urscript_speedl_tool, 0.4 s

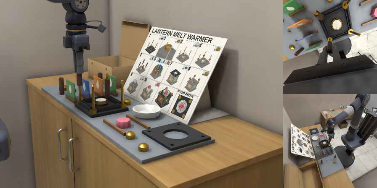R -210 266 1177, 1 100 0, 47 0 -88, 18. Base. Camera 414, 0 29 96, 100 -1 0

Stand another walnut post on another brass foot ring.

speedl(in_tool([-0.001, 0.000, 0.115, 0.00, 0.00, 0.00]), a=5)
rq_move(231)
set_base([0.000, 0.000, 0.000])
